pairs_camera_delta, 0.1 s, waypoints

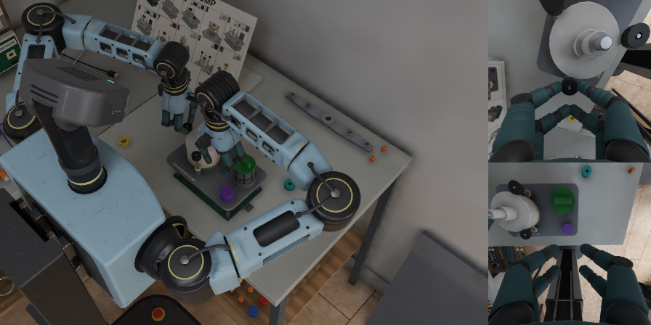R -52 -5 1207, 0 59 81, 73 55 -41, 29, tips 18 -22 131, 19 23 131, -19 23 131, -19 -23 131. L -166 -103 1394, 0 59 80, -40 74 -54, 16, tips 20 16 130, 19 -17 130, -19 -4 126, -19 5 126. Base. Camera 1230, 0 -59 -81

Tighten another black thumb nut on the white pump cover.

R: position x=+1 y=+0 z=+1 grip=-1 thumb thumb_x=+0 thumb_y=+0 thumb_z=+0 index index_x=+0 index_y=+0 index_z=+0 middle middle_x=+0 middle_y=+0 middle_z=+0 ring ring_x=+0 ring_y=+0 ring_z=+0 | L: position x=+3 y=-4 z=+3 rotation rx=+0.0 ry=+10.1 rz=+13.8 grip=-14 thumb thumb_x=-2 thumb_y=-29 thumb_z=-17 index index_x=+0 index_y=+43 index_z=-31 middle middle_x=+0 middle_y=+28 middle_z=-23 ring ring_x=+0 ring_y=-30 ring_z=-23 | base forward=+0 left=+0 turn_left=+0.0
